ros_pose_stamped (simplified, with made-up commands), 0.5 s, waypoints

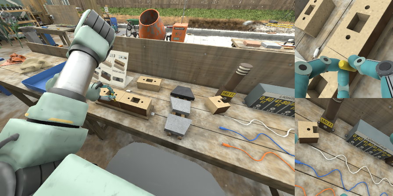R 505 -420 1185, 79 0 -62, 0 -100 0, 142, tips 0 -82 147, 71 41 147, -71 41 147. L 432 381 962, 65 -43 -62, -56 -83 -2, 11, tips 0 16 147, 9 -7 141, -11 -7 144. Base. Head 21 44. Camera 101 28 1368, 66 25 -70, 35 -94 0
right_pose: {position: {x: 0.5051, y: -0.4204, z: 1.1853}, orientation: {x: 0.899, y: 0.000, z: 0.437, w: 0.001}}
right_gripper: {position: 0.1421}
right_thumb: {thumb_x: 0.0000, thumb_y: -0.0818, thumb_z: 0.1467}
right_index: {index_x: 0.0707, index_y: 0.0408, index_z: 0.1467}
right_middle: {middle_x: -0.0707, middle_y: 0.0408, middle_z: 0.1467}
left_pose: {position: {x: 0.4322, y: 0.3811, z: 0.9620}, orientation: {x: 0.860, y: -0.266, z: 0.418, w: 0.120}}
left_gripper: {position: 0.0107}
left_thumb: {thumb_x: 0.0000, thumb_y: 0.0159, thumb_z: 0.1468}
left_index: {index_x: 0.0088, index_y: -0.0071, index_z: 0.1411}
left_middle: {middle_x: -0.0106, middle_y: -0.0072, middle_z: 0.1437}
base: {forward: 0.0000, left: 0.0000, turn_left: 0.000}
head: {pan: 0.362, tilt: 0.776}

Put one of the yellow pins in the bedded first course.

right_pose: {position: {x: 0.5047, y: -0.4207, z: 1.1855}, orientation: {x: 0.899, y: 0.000, z: 0.437, w: 0.001}}
left_pose: {position: {x: 0.5030, y: 0.2197, z: 0.9728}, orientation: {x: 0.783, y: -0.449, z: 0.373, w: 0.214}}
left_gripper: {position: 0.0004}
left_thumb: {thumb_x: 0.0000, thumb_y: 0.0116, thumb_z: 0.1451}
left_index: {index_x: 0.0074, index_y: -0.0043, index_z: 0.1400}
left_middle: {middle_x: -0.0089, middle_y: -0.0048, middle_z: 0.1422}
base: {forward: 0.0000, left: -0.0001, turn_left: 0.000}
